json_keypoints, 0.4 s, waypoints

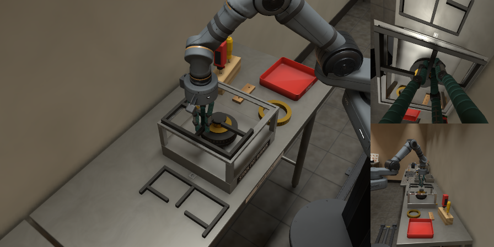R 591 -62 186, 1 0 -100, 94 35 1, 20. Base. Camera 609 791 1087, 3 -69 -72, -100 3 -7
{"arm": {"points": [589.9, -62.4, 306.2, 571.7, -69.1, 186.1, 609.6, -55.1, 186.4]}, "base": [0.0, 0.0, 0.000]}

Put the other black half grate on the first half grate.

{"arm": {"points": [619.2, -8.1, 344.6, 606.8, -12.8, 224.4, 633.9, -2.7, 224.7]}}
